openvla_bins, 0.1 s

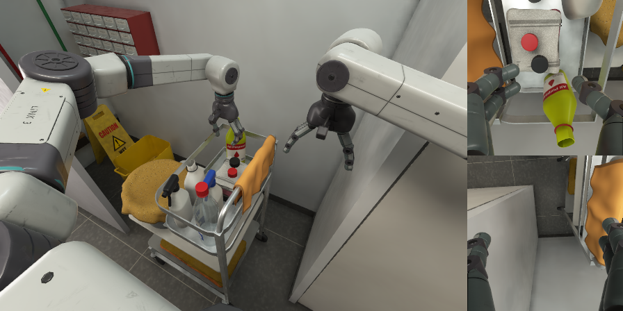R 207 -2 531, 2 71 70, -88 -33 35, 126, tips 0 -75 146, 12 74 147, -12 74 147. L -26 -68 774, 1 72 69, -83 -37 41, 61, tips 0 41 146, 12 -38 147, -12 -38 147. Camera 1546, -1 -71 -70

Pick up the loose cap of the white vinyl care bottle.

128 128 128 128 128 128 255 128 128 128 128 128 128 128 128 128 132 136 141 128 116 117 125 128 128 128 128 128 128 128 128 128
